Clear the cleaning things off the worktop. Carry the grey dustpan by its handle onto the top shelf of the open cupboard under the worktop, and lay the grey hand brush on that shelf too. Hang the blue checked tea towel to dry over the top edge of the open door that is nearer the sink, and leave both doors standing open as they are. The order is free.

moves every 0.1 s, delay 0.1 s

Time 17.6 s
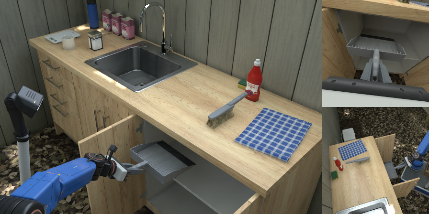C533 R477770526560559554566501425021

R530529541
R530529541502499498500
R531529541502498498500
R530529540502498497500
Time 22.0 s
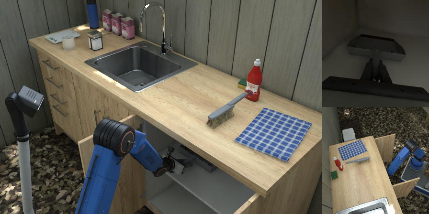C533 R538822590563551558568500427021

hold
hold
hold
R499498499500500500536
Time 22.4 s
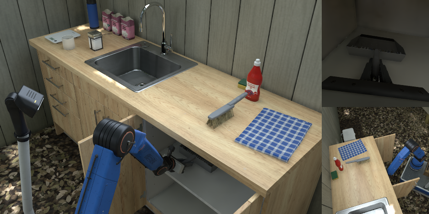C533 R539822591563552558568500427021

hold
hold
R500498500500500500500
hold
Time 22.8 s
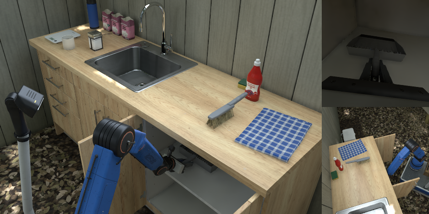C533 R539822591562552558568500427055

hold
R499498499
R497496497
R494494494
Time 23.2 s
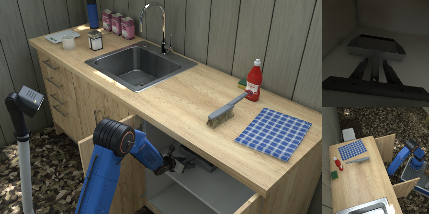C533 R538822590562552558568500427057

R488489488
R481485483
R474478476
R470474470
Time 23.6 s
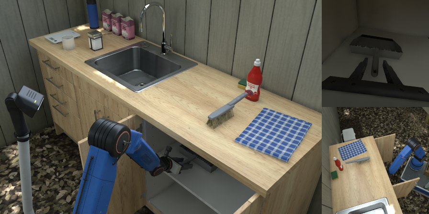C533 R532817584562552558568500427057

R468468466
R468464464
R469460465
R471457465
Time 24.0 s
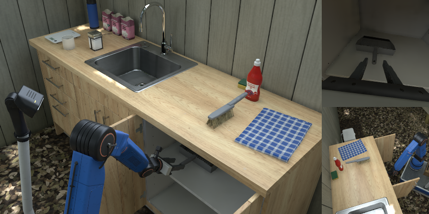C533 R519804570563552558568500427057

R473456466
R474455466500501500500
R476454467
R477452468500501500503
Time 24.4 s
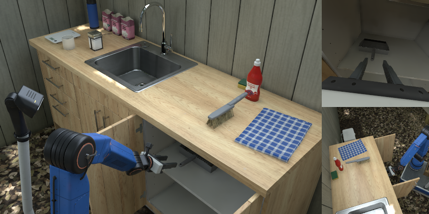C533 R509787557563552558568500426057

R480451469
R482449471500500500505
R485446474500499500500
R488444477500499500509
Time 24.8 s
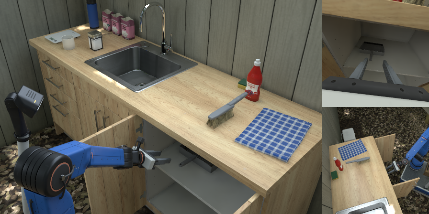C533 R502770547563552558567500426062

R491443480500499500500
R495442482500499499504
R498440485
R502440488501499499505
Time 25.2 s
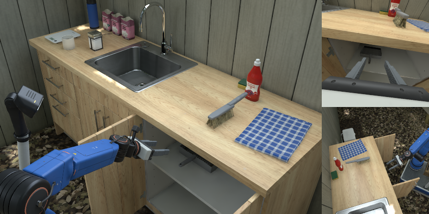C533 R499744538562551559569500427070

R506440491501499499500
R510440493501499499505
R516442497501499499500
R522445502501499499503
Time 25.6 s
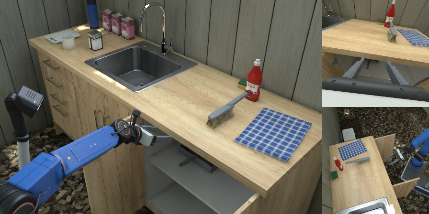C533 R502724535562550561570501428080

R532451508501500498500
R540458513
R547469518501501498500
R551479521501502498500
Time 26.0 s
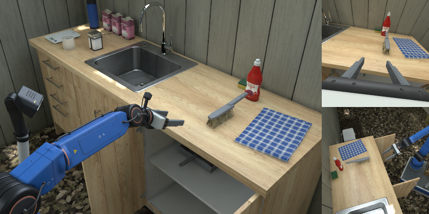C533 R518704540562548562570501429083

R553489524
R554495525501501498500
R554499526501501498500
R553500527501501498500
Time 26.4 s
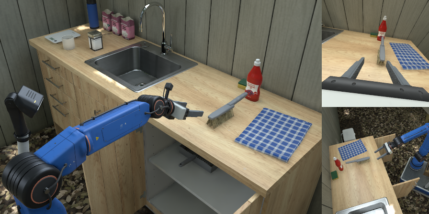C533 R540702549564547561569500428083

R552501526501501498500
R550500525
R543499521
R535499517501501499500
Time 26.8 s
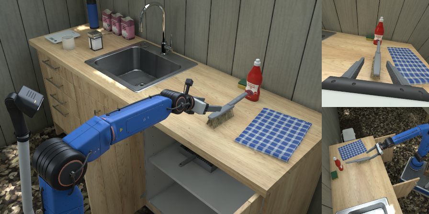C533 R560703559564546561569500427083

R524499511
R514499508501500499500
R506498503501500499500
R502497501
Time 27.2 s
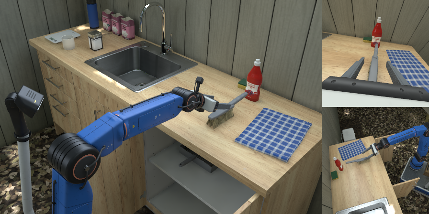C533 R567703563565545561569500427083

hold
hold
hold
hold
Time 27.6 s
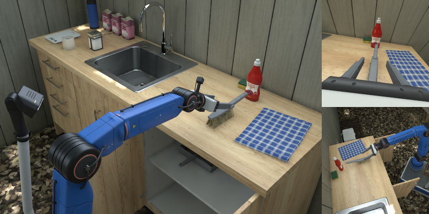C533 R568703563565545561568500427083

hold
R498499499
hold
hold
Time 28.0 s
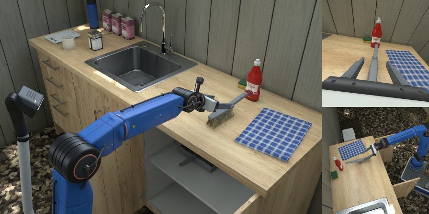C533 R567703563565545561568500427083

hold
R501501501
R503505503
R507512506500501499500
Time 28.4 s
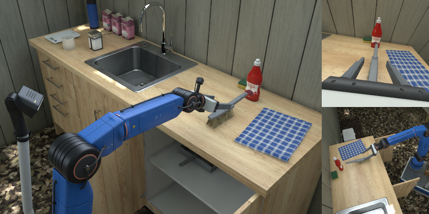C533 R568705564565545561568500427083

R510517508
R512523510500502500500
R513525510501502500500
R511526510
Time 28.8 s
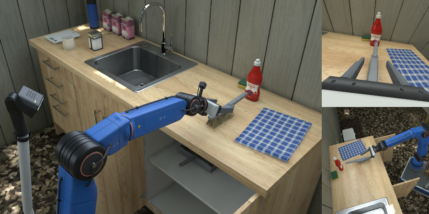C533 R573714567567544560567500425083

R509522508
R506515506
R504509504
hold
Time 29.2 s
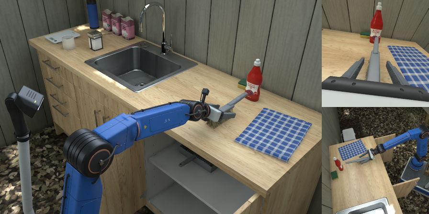C533 R576721570567544560566500425083

hold
R499498499
R499498499500500500460
R499498500500500500460
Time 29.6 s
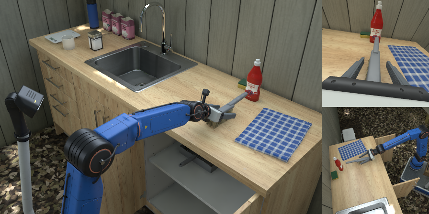C533 R576722570567544560566500425083

R499498500500500500460
hold
R499498499500500500460
R499498499500500500460
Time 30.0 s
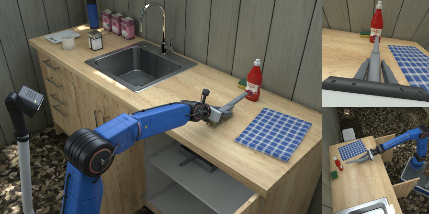C533 R576722570567544560566500425043

R499497499500500499460
R499498500500500499460
R499498500500500500464
hold
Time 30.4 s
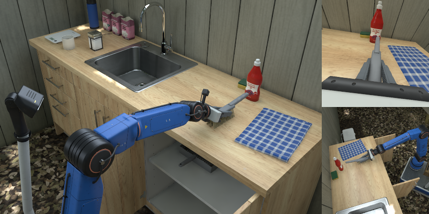C533 R576722570567544560566500425035

R499496499
R498493498
R496487497
R495480496
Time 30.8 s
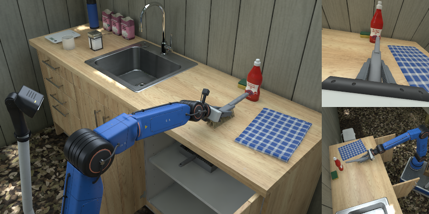C533 R576720570567544560566500425035

R494475495
R494474494
R494477495
R496484497
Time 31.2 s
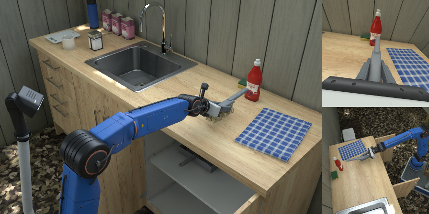C533 R574713568567544560566500425035

R497489498
hold
hold
hold
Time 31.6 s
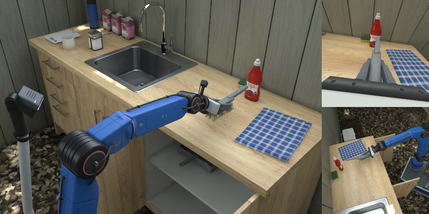C533 R573710568567544560566500425035

R497497496
R494497491
R489496482499499500500
R485495473498498501500
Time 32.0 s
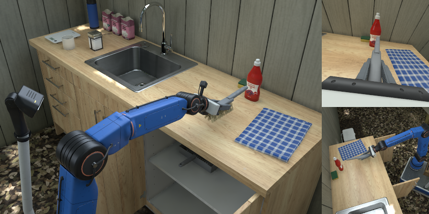C533 R572710565567544560567500426035

R480495463498498502500
R475495455498498502500
R472495450497498502500
R471494447497498502500
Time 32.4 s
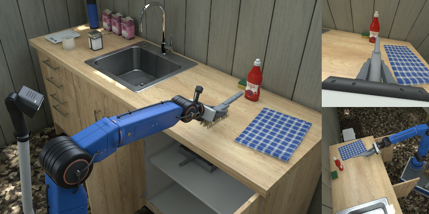C533 R563709548564547561569499428035

R471494447497498503500
R471495447497498503500
R471495447496499503500
R471495447496499502500
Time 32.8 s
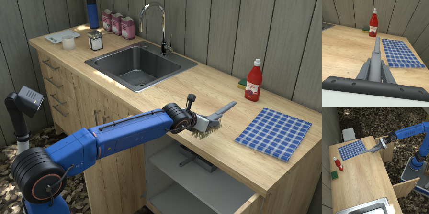C533 R551707527561552561571499430035

R471495446497499503500
R471496447497499503500
R471495447497500503500
R471495447496500503500
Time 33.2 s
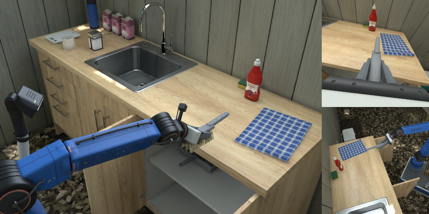C533 R540706506558555560572499431035

R471495446497501503500
R471496446497501503500
R471498446497502503500
R472501447496502503500
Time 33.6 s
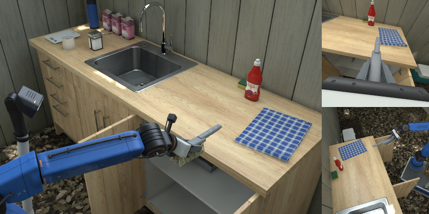C533 R530705487556559558572499431035

R475509451497502503500
R478520457497502503500
R483534466498503503500
R487544476498503502500
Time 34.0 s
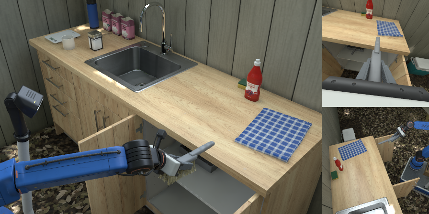C533 R520711469555562555571500429035

R492553486
R496556494
R499558498
R501557501
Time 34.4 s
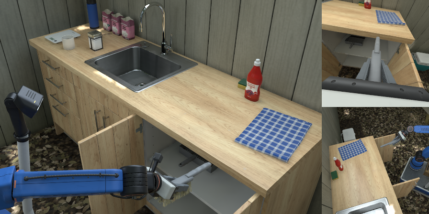C533 R517735464556563553569500428035

R506557504
R511555508500499499500
R518552512501499499500
R523548516502499498500
